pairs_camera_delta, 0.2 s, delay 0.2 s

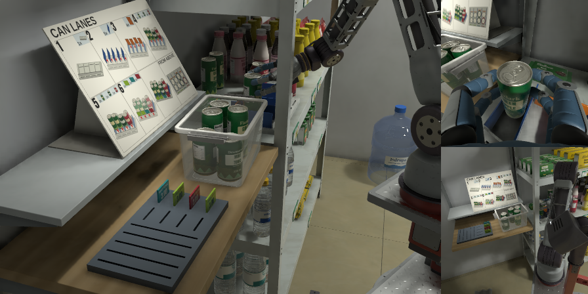R 106 -197 1447, -91 41 1, -18 -43 88, 49, tips 19 -32 146, 18 33 146, -18 33 146, -18 -32 146. Base. Camera 600, -1 -90 -44

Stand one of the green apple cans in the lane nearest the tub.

position x=-12 y=+8 z=+9 rotation rx=+0.0 ry=+0.1 rz=+0.1 grip=-15 thumb thumb_x=+0 thumb_y=+23 thumb_z=-7 index index_x=+0 index_y=-36 index_z=-13 middle middle_x=+0 middle_y=-35 middle_z=-12 ring ring_x=+0 ring_y=+34 ring_z=-12 | base forward=+0 left=+0 turn_left=+0.0
